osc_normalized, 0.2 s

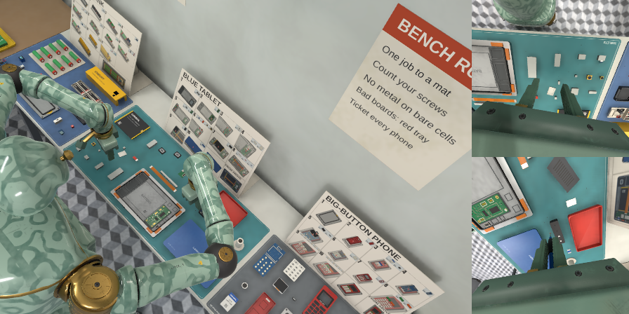R 506 -163 89, -2 -17 -99, 99 -14 0, 11. L 406 210 85, 0 0 -100, 18 98 0, 43. Base. Camera 57 -499 1282, 48 27 -84, 68 -72 15

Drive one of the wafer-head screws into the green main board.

[-0.229, 0.164, 0.010, 0.002, -0.007, 0.233, 1.00, 0.000, 0.000, 0.000, 0.000, 0.000, 0.000, 0.22, 0.000, 0.000, 0.000]
